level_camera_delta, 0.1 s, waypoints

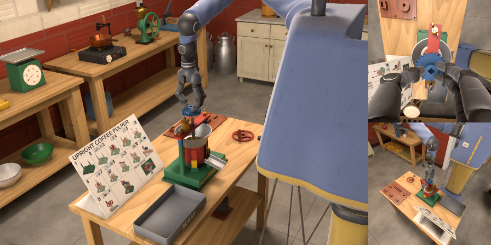R -18 721 1510, -1 100 0, 84 0 -54, 20, tips 0 -21 176, 15 22 177, -15 21 177. Base. Camera 1057, -3 47 88, 100 6 0

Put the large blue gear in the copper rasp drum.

R502509498500503499485t500518493i500484494m500485494 B500500500
